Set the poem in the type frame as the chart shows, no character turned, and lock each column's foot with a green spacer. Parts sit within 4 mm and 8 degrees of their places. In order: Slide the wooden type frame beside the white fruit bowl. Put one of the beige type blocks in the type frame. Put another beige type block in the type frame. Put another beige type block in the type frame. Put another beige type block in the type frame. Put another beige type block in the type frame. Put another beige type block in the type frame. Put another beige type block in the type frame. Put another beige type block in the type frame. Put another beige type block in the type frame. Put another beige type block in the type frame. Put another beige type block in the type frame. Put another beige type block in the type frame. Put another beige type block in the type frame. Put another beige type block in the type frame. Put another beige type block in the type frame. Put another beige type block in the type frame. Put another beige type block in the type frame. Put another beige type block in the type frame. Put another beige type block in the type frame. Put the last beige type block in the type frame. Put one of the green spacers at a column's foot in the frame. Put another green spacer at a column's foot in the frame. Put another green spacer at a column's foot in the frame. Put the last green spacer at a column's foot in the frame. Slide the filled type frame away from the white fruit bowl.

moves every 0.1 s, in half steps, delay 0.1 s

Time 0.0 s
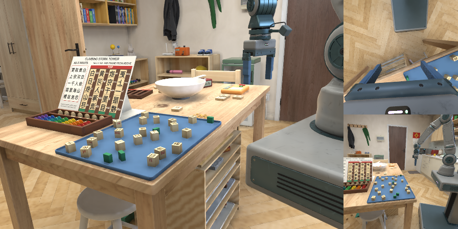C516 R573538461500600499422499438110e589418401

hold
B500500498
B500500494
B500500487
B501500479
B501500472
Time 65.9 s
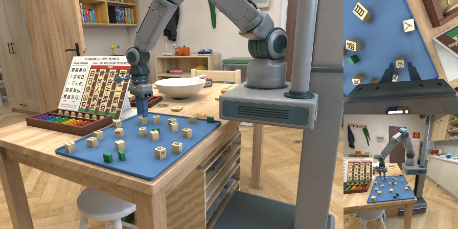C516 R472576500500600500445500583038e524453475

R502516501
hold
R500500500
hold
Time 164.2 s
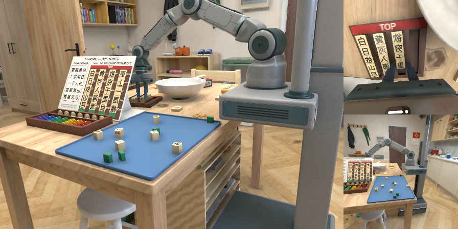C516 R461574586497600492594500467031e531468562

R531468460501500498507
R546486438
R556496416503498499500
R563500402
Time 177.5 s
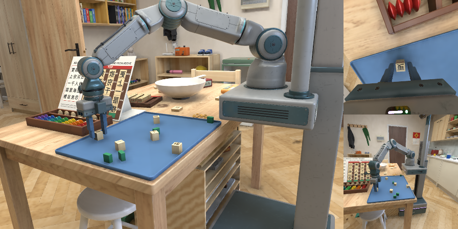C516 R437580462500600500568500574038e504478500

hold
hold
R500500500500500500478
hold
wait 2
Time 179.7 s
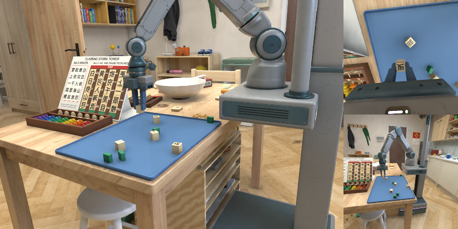C516 R473566496500600500581500441023e528441507

R549498599498592499500
R544500603500592500500
R534500606501594498500
R526500610501594498500
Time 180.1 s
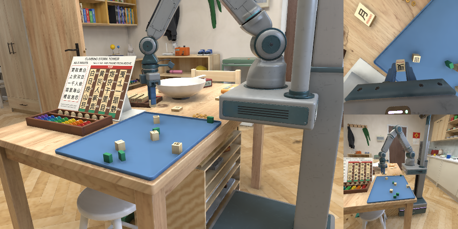C516 R482566517500600500526500403023e534436512

R517500611500592500500
R511500610500592500500
R502500611500592500500
R493500612502594501500
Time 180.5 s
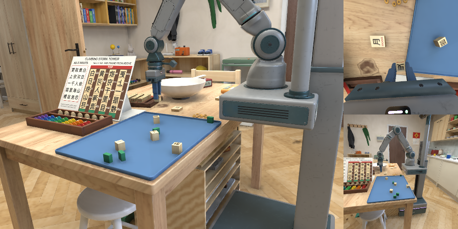C516 R485566540501600499459500409023e534437518

R488500610502594501500
R482500608502592501500
R476502608500592500500
R469504608499592502500
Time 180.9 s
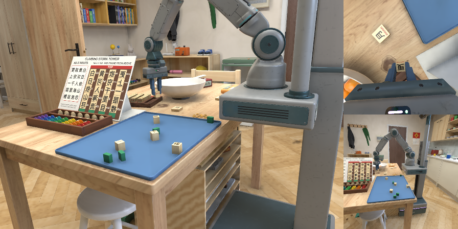C516 R481566565501600500407501463023e528445525

R468506601501588503500
R468508588502580501500e460558522
R470512570502566501500e463556519
R477514551500548500500e475544516
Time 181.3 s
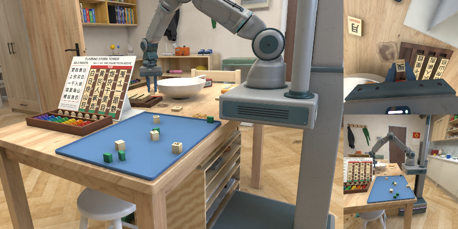C516 R475567583501600500401501515023e521454529

R488510532499528502500e487526512
hold
R499500502502502501500
hold
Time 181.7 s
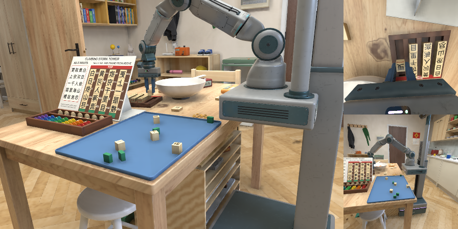C516 R473569588500600500405500532023e518460532

hold
hold
R502512501
R501526503500502500500
R501530503
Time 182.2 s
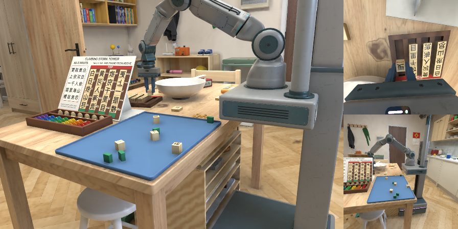C516 R473570588500600500405500532023e517462532

R501526503
R501522503
R501520504
R501516503
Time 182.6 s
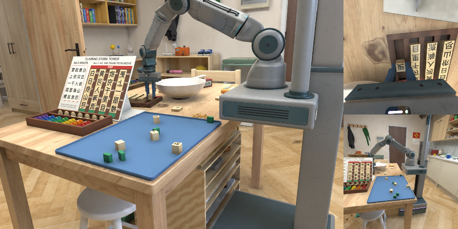C516 R473575589500600500406500533023e516464533

R501514503
hold
R500502500
hold
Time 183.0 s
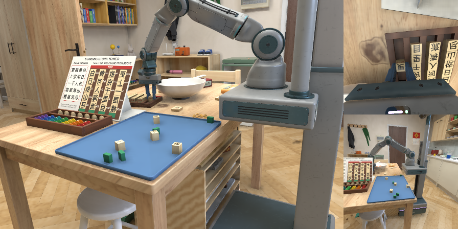C516 R473578589500600500406500533023e515466534

hold
R500502500500500500510
R500502500500500500508
hold
hold
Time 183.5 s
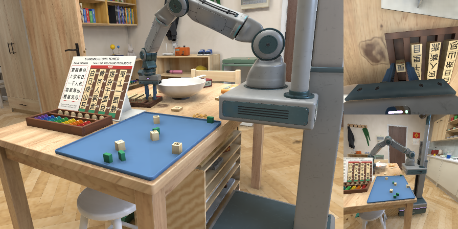C516 R473578589500600500406500533031e515466534

R500486500
R500464500
R503450491500498500500
R509454476500496500500
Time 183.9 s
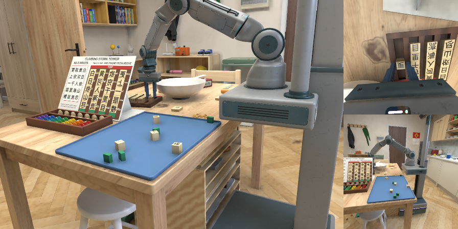C516 R473572589500600500405500532031e517462533

R517470453500492500507
R527486431500488500500
R532496407500484500500
R536498390500482500500
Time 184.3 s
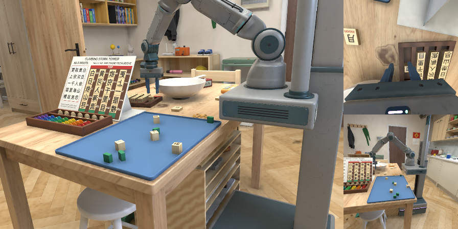C516 R478568575500600501403500525038e521452524

R535500379498482499500
R534500376499482497500
R530500377501480498500
R524500375500480500500
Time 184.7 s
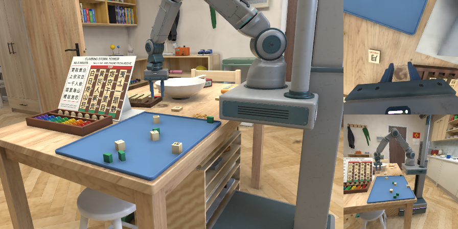C516 R485568550500600501401500511038e527442511

R522500374498480499500
R518500375498480499500
R514500373500480500500
R510500372500482500500
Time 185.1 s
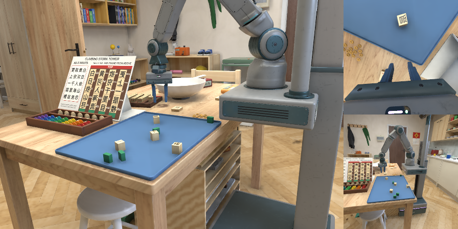C516 R489568527500600500400500498038e532438502

R508500371498482499500
R504500372498480499500
R500500372500480500500
R495500373500480500500
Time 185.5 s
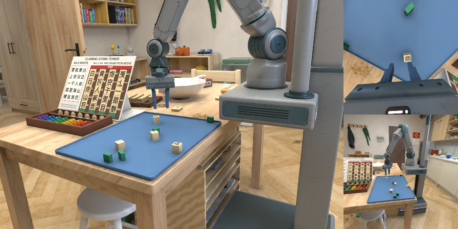C516 R491568497500600500402500482038e538436485

R493500374498480499500
R489502373498480499500
R487506378500482500500
R486512391500484500500
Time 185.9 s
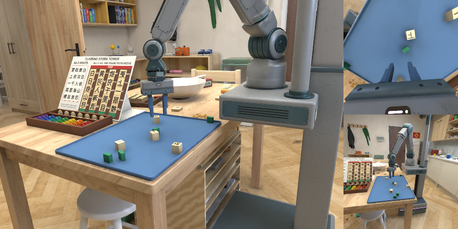C516 R489569470500600500405501469038e540439471

R487514412500486500500
R488516438498490499500
R492512463497494501500
R497506484
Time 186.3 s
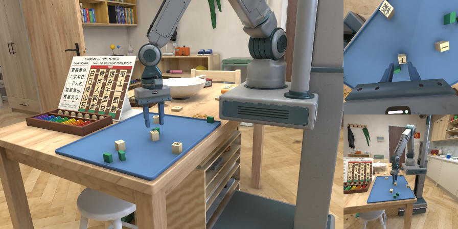C516 R487572457501600500408501462038e540443465

hold
hold
R499500502
hold
hold
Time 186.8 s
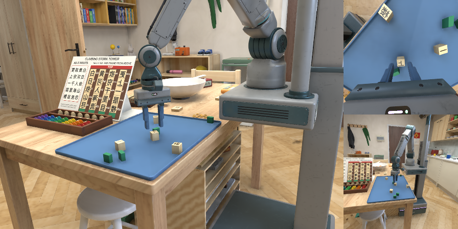C516 R487572456500600500408500461038e539443464

R499516502
R501532504
R501538504
R499530502
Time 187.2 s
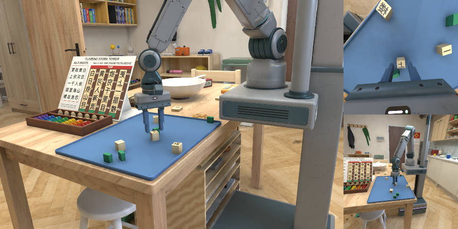C516 R487577456500600500408500462038e536446464

R500518500
hold
hold
hold
hold
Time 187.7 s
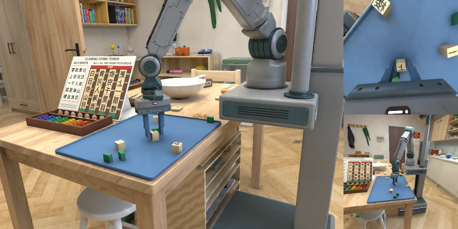C516 R487580456500600500408500461038e535448464

R500500500500500500478
hold
hold
hold
R500488500
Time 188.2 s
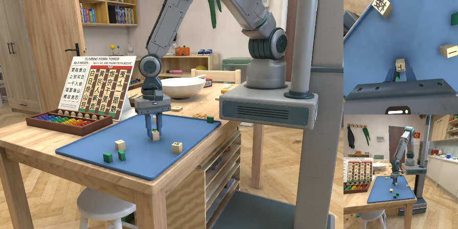C516 R487580456500600500408500461023e535448464

R500468500
R501452504500498500490
R503446510500494500500
R504452525500488500500e526470516
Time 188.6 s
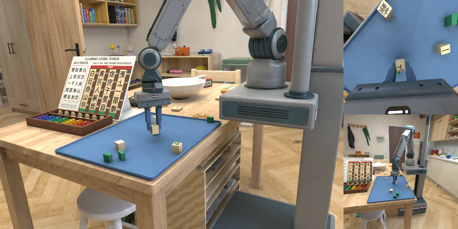C516 R487573457500600500408500460023e538444465

R505462544503478499500e518472528
R505476568503464499500e501474549
R506490594500450500500e490476569
R508498613500440500500
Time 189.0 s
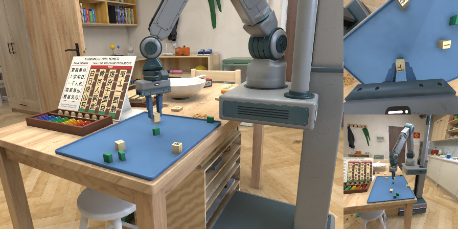C516 R488566470500600500421500439023e541437475

R508500624501434498500
R505500627501432498500
R504500629500430500500
R502500628502430501500
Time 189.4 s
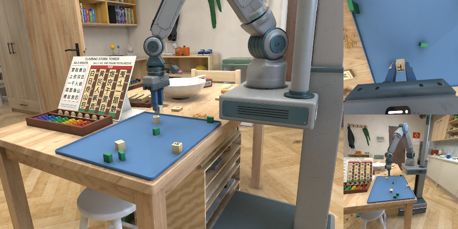C516 R489566493500600500453500412023e538434489

R500500630502430501500
R496500628501430498500
R493500630501432498500
R490500628502432501500
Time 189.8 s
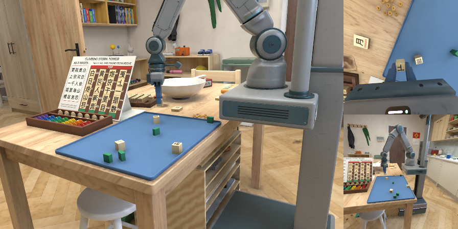C516 R488566520501600500502500400023e537434509

R486500627502430501500
R482498627502430501500
R475500627500430500500
R470500625500430500500
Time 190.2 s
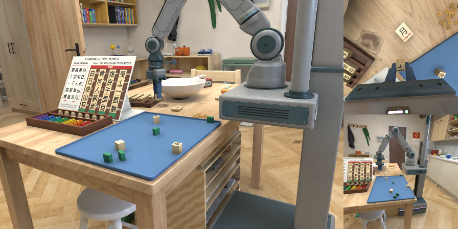C516 R484566550500600500556500417023e537439534

R464504623502430501500
R458506615502434501500
R457508601502442501500
R461512579502452501500
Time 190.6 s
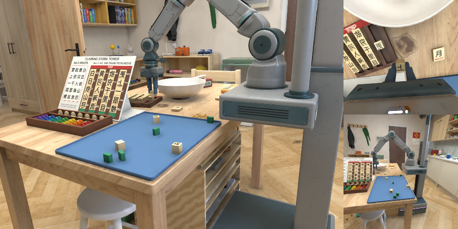C516 R475567574500600500587500451023e537449551

R469514555502464501500e487542531
R480510531500478500500e488528517
R491504514
hold
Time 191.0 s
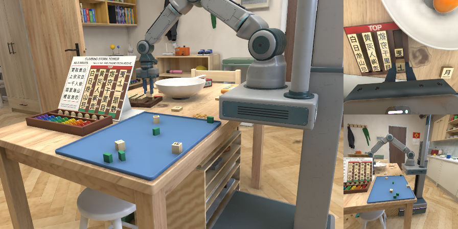C516 R471569582500600500595500468023e535455555

hold
hold
hold
R500514500
R500526500
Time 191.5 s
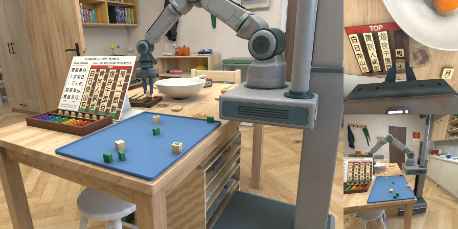C516 R471569582500600500595500468023e535456556

R502532501
R502526501
R502524501
R499520502
